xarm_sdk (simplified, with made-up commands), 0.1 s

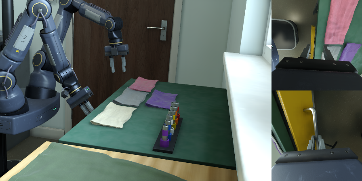R 422 -68 698, 62 0 -78, -78 0 -62, 12. L 474 157 872, 15 0 -99, 99 0 15, 45. Base. Camera 912 -1481 1206, -20 95 -25, 97 22 6
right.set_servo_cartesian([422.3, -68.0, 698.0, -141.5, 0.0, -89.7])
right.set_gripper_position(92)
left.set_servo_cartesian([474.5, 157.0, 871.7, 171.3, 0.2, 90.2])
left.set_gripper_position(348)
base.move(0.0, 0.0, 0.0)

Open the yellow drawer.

right.set_servo_cartesian([399.7, -67.8, 696.6, -143.2, 0.4, -89.8])
right.set_gripper_position(1)
left.set_servo_cartesian([474.5, 156.8, 871.6, 171.3, 0.2, 90.2])
base.move(0.0, 0.1, 0.0)
